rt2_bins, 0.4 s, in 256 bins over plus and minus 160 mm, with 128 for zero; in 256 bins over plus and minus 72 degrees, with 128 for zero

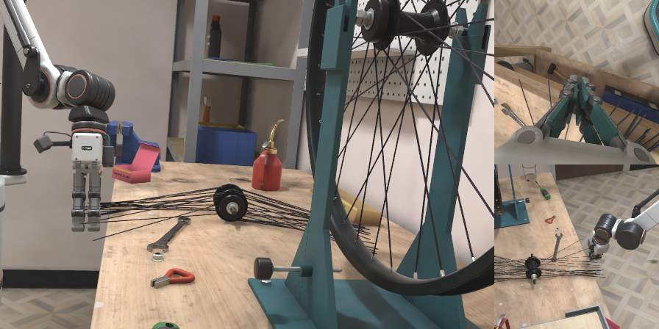R 564 -27 -5, 29 -23 -93, -65 66 -37, 5. Camera 1303 -673 275, -52 84 -15, 84 54 10

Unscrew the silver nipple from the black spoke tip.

0 128 129 128 115 111 124 213
